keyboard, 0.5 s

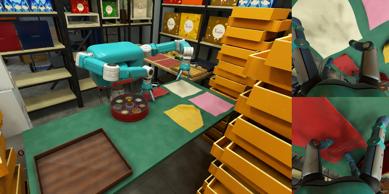R 28 635 1051, 0 100 0, -81 0 -59, 42, tips 0 -31 123, 93 0 111, 0 24 123, -95 0 110. L 326 517 1169, 0 100 1, 72 0 -70, 61, tips 0 37 123, 97 0 108, 0 -37 123, -95 0 110. Base. Camera 648, 2 52 85, 100 -4 0

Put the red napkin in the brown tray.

R> x20 middle 0 -10 0 L> x1
